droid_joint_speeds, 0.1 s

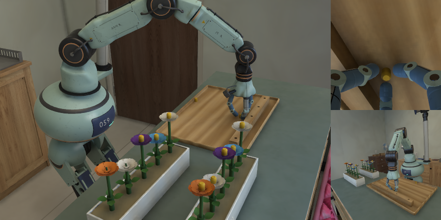R joints -21 50 71 -3 52 -103, 562 228 25, 0 0 -100, -59 81 0, 23, tips 0 -19 146, 17 10 147, -17 10 146. Torso joints 274. Base. Camera 918 -985 699, -44 77 -46, 87 48 -3

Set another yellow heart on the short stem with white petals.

[0.00, 0.00, 0.00, 0.00, 0.00, 0.00, 0.90, 0.000, 0.025, 0.000, -0.020, -0.015, 0.000, 0.015, -0.010, 0.000, 0.000, 0.000, 0.000, 0.00]
